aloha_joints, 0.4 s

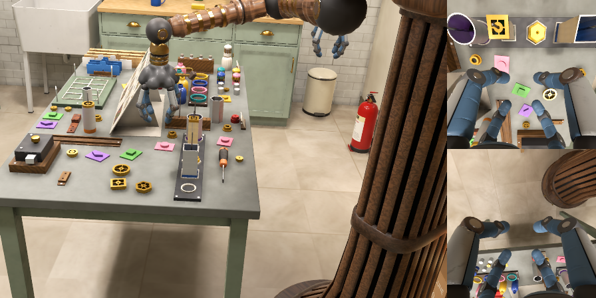R joints 68 80 -88 129 83 -98 -30, 525 -302 308, 0 0 -100, 0 100 0, 69, tips 0 -45 179, 44 0 179, 0 44 179, -44 0 179. L joints -32 81 104 106 -77 -80 -70, 615 422 168, 0 -1 -100, -99 -11 1, 69, tips 0 45 179, 44 0 179, 0 -44 179, -44 0 179. Torso joints 519. Base. Camera -680 1238 872, 67 -57 -48, -62 -78 6
[-0.556, 1.414, 1.809, 1.847, -1.350, -1.395, -1.217, 0.35, 0.000, 0.045, 0.179, 0.044, 0.000, 0.179, 0.000, -0.044, 0.179, -0.044, 0.000, 0.179, 1.193, 1.389, -1.529, 2.259, 1.453, -1.717, -0.518, 0.35, 0.000, -0.045, 0.179, 0.044, 0.000, 0.179, 0.000, 0.044, 0.179, -0.044, 0.000, 0.179, 0.519, 0.000, 0.000, 0.000]

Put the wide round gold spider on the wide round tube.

[-0.369, 1.327, 1.835, 1.720, -1.280, -1.356, -1.302, 0.35, 0.000, 0.045, 0.179, 0.044, 0.000, 0.179, 0.000, -0.044, 0.179, -0.044, 0.000, 0.179, 1.193, 1.389, -1.530, 2.258, 1.452, -1.717, -0.519, 0.35, 0.000, -0.044, 0.179, 0.044, 0.000, 0.179, 0.000, 0.045, 0.179, -0.045, 0.000, 0.179, 0.519, 0.000, 0.000, 0.000]
